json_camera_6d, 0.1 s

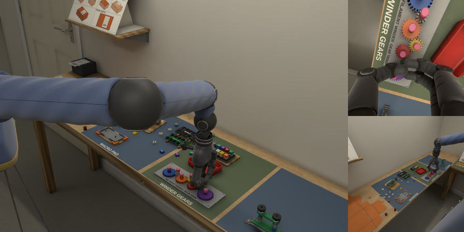R 101 246 1337, -1 88 48, 47 -42 78, 0, tips 0 -7 153, 15 5 157, -15 5 157. Base. Camera 1699, 1 -87 -49
{"arm": {"position": [0.101, 0.246, 1.337], "rotation": [-0.882, -0.236, 0.408, 0.471, -0.420, 0.776], "gripper": 0.000, "thumb": [0.000, -0.007, 0.153], "index": [0.015, 0.005, 0.157], "middle": [-0.015, 0.005, 0.157]}, "base": [0.000, 0.000, 0.000]}

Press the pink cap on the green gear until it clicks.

{"arm": {"position": [0.101, 0.258, 1.346], "rotation": [-0.881, -0.238, 0.408, 0.472, -0.421, 0.775], "gripper": 0.000, "thumb": [0.000, 0.003, 0.150], "index": [0.015, -0.004, 0.153], "middle": [-0.015, -0.004, 0.153]}, "base": [0.000, 0.000, 0.000]}
